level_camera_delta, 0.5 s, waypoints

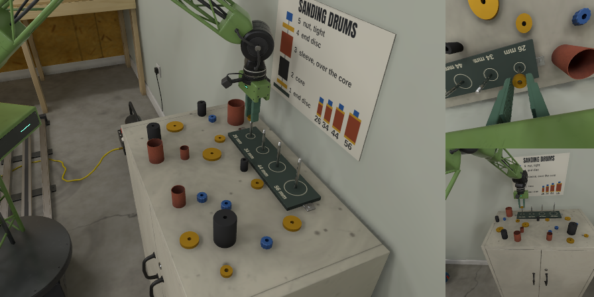R 93 581 951, 0 100 0, -39 0 92, 25. Base. Camera 656, 1 59 81, 100 -1 0

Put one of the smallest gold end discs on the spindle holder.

R500509500499500500491 B500501500
